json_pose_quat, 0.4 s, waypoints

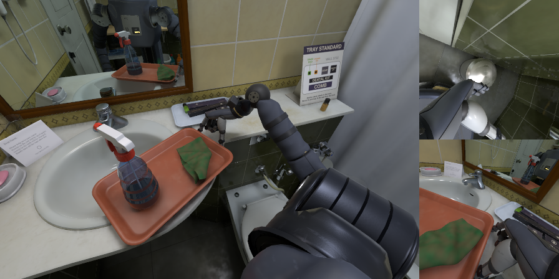R 456 -392 844, -3 42 -91, 100 8 0, 64, tips 16 -6 125, 15 101 125, 6 44 74, -10 40 66, -22 39 60. L 260 243 483, 69 -70 -20, -22 -46 86, 96, tips 15 12 123, 21 -106 124, 4 -106 125, -13 -107 122, -28 -104 102. Base. Head -44 43. Camera 110 -58 1286, 53 -51 -68, -69 -72 0
{"right": {"position": [0.456, -0.392, 0.844], "rotation": [0.158, -0.661, -0.719, -0.146], "gripper": 0.064, "thumb": [0.016, -0.006, 0.125], "index": [0.015, 0.101, 0.125], "middle": [0.006, 0.044, 0.074], "ring": [-0.010, 0.040, 0.066], "little": [-0.022, 0.039, 0.060]}, "left": {"position": [0.260, 0.243, 0.483], "rotation": [0.510, 0.766, 0.110, 0.376], "gripper": 0.096, "thumb": [0.015, 0.012, 0.123], "index": [0.021, -0.106, 0.124], "middle": [0.004, -0.106, 0.125], "ring": [-0.013, -0.107, 0.122], "little": [-0.028, -0.104, 0.102]}, "base": [0.000, 0.000, 0.000], "head": [-0.766, 0.749]}

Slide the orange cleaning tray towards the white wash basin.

{"right": {"position": [0.456, -0.390, 0.843], "rotation": [0.159, -0.658, -0.722, -0.146], "gripper": 0.061, "thumb": [0.015, -0.005, 0.124], "index": [0.016, 0.098, 0.126], "middle": [0.006, 0.044, 0.075], "little": [-0.021, 0.039, 0.060]}, "head": [-0.763, 0.748]}
